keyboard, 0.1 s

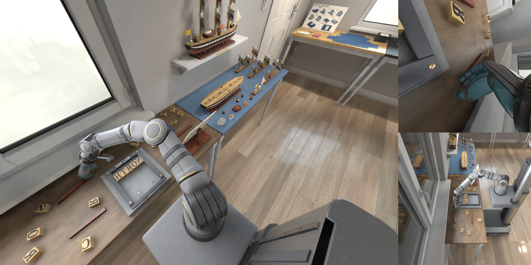R -518 681 327, -23 91 34, -52 18 -84, 21, tips 13 23 104, 17 56 105, 3 56 105. Base. Head -48 50. Camera 699, 0 76 65, 100 0 0

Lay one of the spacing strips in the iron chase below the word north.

> d2 r7 s3
